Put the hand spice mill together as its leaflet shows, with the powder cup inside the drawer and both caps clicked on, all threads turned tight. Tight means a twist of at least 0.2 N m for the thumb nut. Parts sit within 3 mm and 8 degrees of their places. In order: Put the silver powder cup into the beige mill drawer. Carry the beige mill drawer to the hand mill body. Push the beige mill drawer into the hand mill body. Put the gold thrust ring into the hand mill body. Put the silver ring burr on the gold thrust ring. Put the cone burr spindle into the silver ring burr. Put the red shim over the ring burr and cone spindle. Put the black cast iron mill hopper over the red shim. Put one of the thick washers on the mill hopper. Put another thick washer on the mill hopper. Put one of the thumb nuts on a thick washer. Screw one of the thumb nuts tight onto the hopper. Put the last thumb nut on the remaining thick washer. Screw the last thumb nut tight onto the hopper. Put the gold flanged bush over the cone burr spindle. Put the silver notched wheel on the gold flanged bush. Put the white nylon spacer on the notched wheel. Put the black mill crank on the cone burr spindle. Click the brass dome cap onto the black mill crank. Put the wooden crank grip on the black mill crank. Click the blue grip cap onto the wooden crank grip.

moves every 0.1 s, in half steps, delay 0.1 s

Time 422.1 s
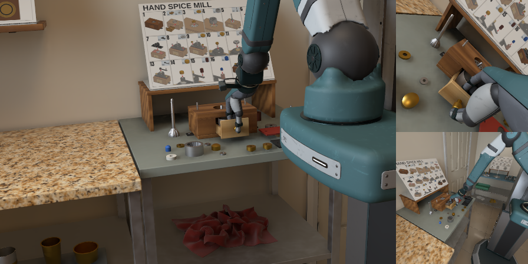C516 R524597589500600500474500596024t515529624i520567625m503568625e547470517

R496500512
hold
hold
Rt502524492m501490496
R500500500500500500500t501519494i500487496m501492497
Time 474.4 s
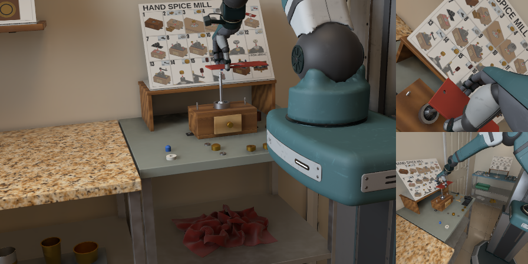C516 R513556620505600502473500596061t515508624i521584625m504584625e539468513

B530500500
B516500500
hold
hold
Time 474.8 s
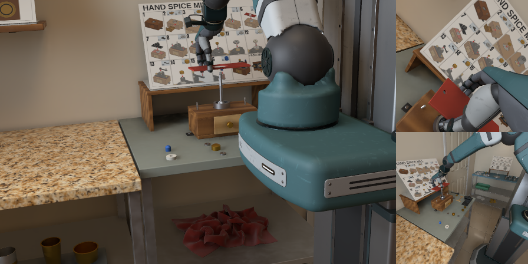C516 R505556618505600502473500596061t515508624i521584625m504584625e531468511

hold
hold
R500526500
R501552502
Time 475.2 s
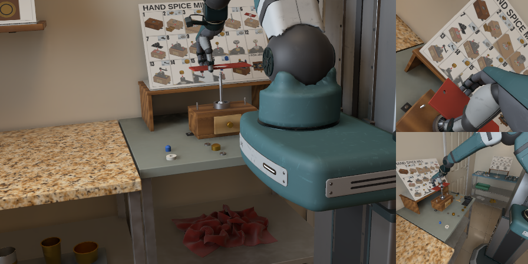C516 R506558618505600502473499596061t515508624i521584625m504584625e531469512

R500574503498502501500
R498578501
R500566500
R502546499
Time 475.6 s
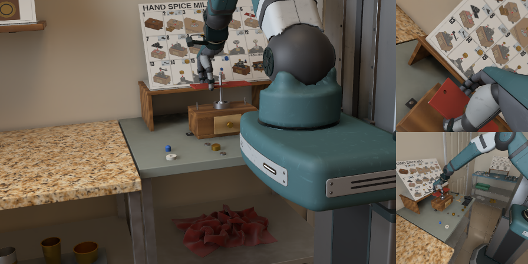C516 R505572618504600501474500597061t515508624i521584625m504584625e530473516

R500534500
R500526500
R501514502
R502504499501502502500
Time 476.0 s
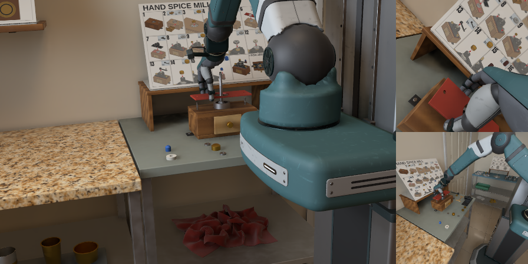C516 R505579618504600501474500597061t515508624i521584625m504584625e530477519

hold
R500498500500500500500
hold
hold
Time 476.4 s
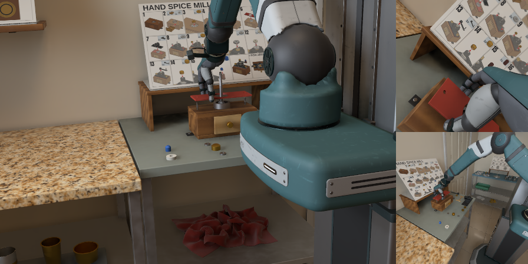C516 R505579618504600501474500597061t515508624i521584625m504584625e530477519

R503506500
R503510500
R503510500
R503508500
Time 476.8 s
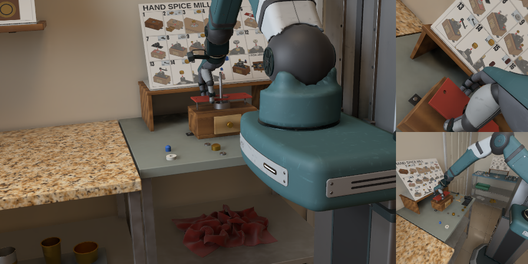C516 R506581618504600501474500597061t515508624i521584625m504584625e530478520

hold
R500502500
R498502501
R499502498
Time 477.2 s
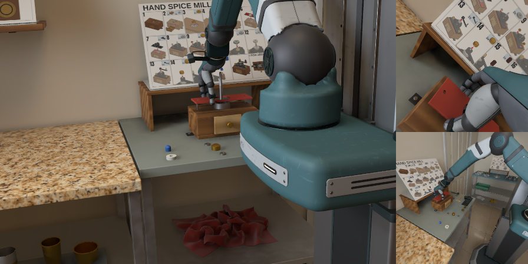C516 R506582618504600501474500597061t515508624i521584625m504584625e530478520

R500502497
hold
R503502500
R504502502
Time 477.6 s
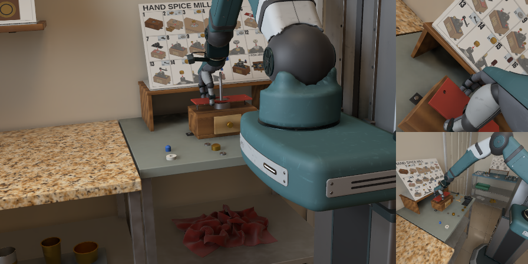C516 R506582618504600501474500597061t515508624i521584625m504584625e530478520

R501502504
hold
R497502500500498500500
R498504497
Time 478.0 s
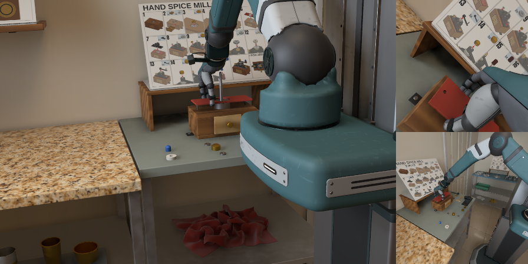C516 R506583619504600501474500597061t515508624i520584625m504584625e529479521

R499504496
R502502496500500500500
R504500499
R504502502
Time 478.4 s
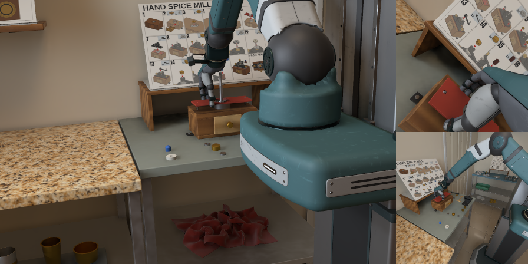C516 R506583618504600501474500597061t515508624i520584626m504584625e529479521

R501502504
R498502504
R497502500
R498502497
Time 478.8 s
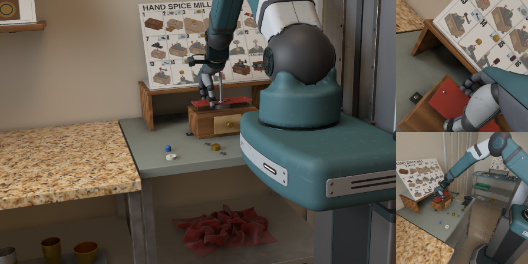C516 R506584619504600501474500597061t515508624i521583626m504584625e529480521

R499502496
R502502496
R502502499
R501502502
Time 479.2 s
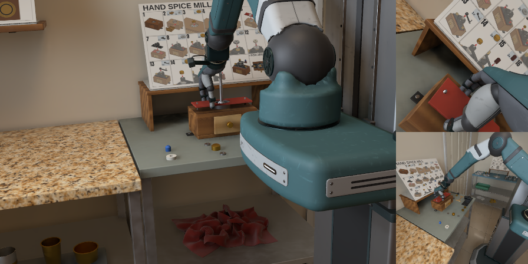C516 R506584618504600501474500597061t515508624i520584626m504584625e529480521

R500502500
hold
R500500500
hold
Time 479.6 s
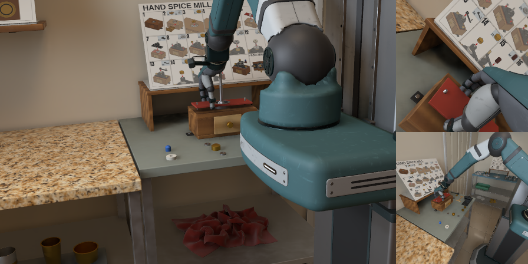C516 R506585618504600501474500597061t515508624i521584626m504584625e529480521

R500500500
R500504500
R500510500
hold
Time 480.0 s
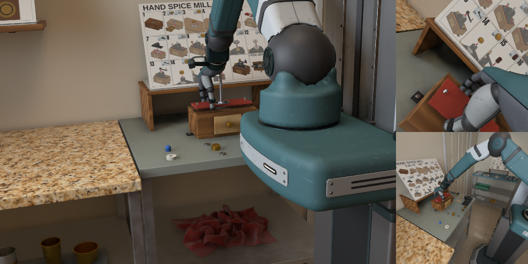C516 R506585618504600501474500597061t515508624i521584626m504584625e529480521

hold
hold
Rt501511500i500493500m500497500
Rt500501500i500500501m500499500
Rt500498500i500502500m500502500
